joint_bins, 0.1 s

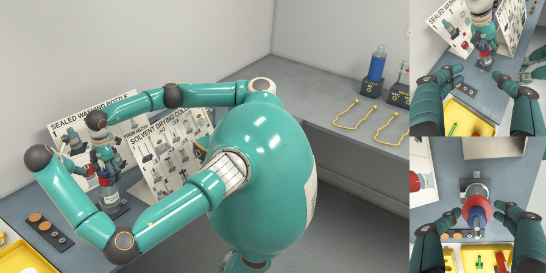R joints 99 7 -67 53 -95 93 83, 485 123 164, -1 0 -100, -95 30 1, 58, tips 0 -38 146, 12 37 147, -12 37 147. L joints 48 75 -7 92 -63 89 -148, 469 302 336, 20 -69 -69, -98 -10 -19, 51, tips 0 35 146, 12 -33 147, -12 -33 147. Torso joints 482. Base. Camera -268 1132 1145, 29 -78 -56, -94 -35 0

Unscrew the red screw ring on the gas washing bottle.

127 127 127 127 128 127 128 98 128 128 128 128 128 128 128 128 128 128 128 128 128 128 128 128 104 128 128 128 128 128 128 128 128 128 128 128 128 128
